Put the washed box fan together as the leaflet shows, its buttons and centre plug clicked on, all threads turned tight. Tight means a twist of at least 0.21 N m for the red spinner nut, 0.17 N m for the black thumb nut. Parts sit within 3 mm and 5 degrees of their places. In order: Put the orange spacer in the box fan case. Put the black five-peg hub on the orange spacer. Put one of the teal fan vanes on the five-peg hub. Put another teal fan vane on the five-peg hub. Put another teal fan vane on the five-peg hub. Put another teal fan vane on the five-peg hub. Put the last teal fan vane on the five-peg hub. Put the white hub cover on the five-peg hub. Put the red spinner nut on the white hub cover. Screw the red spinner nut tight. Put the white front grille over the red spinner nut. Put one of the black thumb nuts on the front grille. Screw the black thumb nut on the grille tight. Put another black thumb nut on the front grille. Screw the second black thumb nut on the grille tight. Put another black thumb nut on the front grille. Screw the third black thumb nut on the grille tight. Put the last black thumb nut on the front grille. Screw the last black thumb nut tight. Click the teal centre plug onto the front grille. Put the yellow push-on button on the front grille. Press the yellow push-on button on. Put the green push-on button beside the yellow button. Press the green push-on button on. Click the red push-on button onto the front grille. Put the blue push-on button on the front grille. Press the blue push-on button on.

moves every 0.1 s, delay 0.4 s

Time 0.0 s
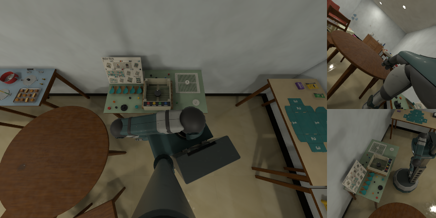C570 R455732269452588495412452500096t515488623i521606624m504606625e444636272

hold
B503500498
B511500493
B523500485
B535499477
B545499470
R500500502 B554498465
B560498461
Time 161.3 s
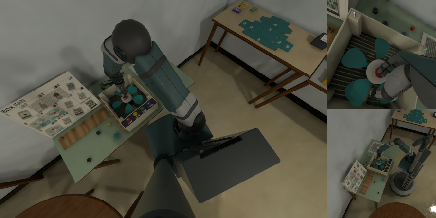C570 R425676338514581442479559578041t515518624i523574625m506574625e476552312

R497507502499562499500i502515500
R498507504499562500500i502514501
R499508504500562500500
R499506504500557500500
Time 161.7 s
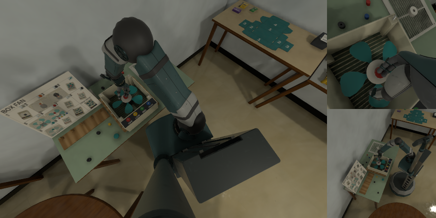C570 R422676339464580452546560565042t515518624i523575625m506575625e477550310

R500499503499536500500
R500491501500510500500
R501492499500479500500
R500496497500454500500i501502500m500498500
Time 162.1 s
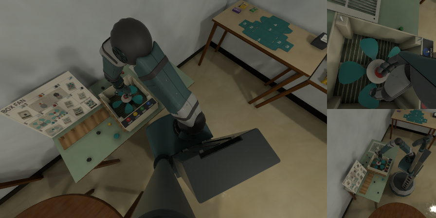C570 R420676342439580498579561504043t515518624i524576625m506576625e477549308

R500499495500442500500i499491500m500491499
R501500494500440500500i498488499m500490498
R503500495500439500500
R504500496500439500500
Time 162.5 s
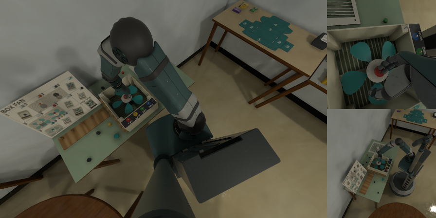C570 R420673343440580508579560489055t515518624i525588626m507587627e478548306

R504500497500439500500
R505500498500439500500
R505500499500439501500
R505500500500439501500
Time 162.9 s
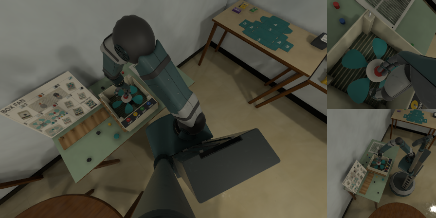C570 R421673339455580460560560553045t515517624i524578625m507577625e479548308

R505500501500440500500
R505500503500440500500
R504500504500439500500
R503500504500439500500
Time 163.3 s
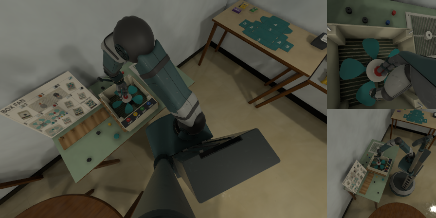C570 R425673337503580440496560580044t515517624i524577625m507577625e478550310

R502501504500440500500
R502500505500440500500
R501500505500439500500
R499500505500443500500
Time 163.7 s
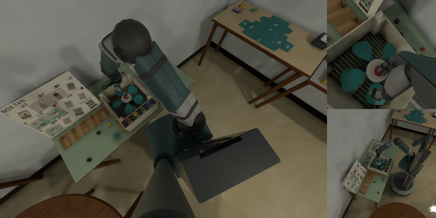C570 R429673339548580464436560548044t515517624i524577625m507577625e476552311

R499500503500464500500
hold
R500500501500498500500
hold
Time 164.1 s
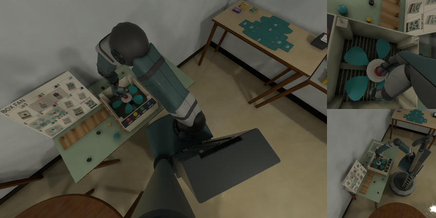C570 R430673343558580515423560480044t515517624i524577625m507577625e474552309

hold
R499500501500476500500
R498500502500451500500
R496500502500440500500
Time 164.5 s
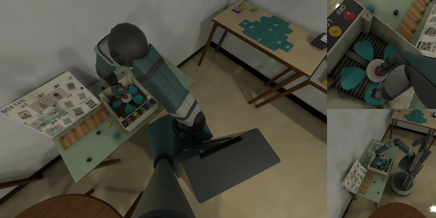C570 R429673344550580533433560457044t515517624i524577625m507577625e474552309

R495500502500440500500
R495500502500440500500
R495500501500439500500
R495499499500439500500
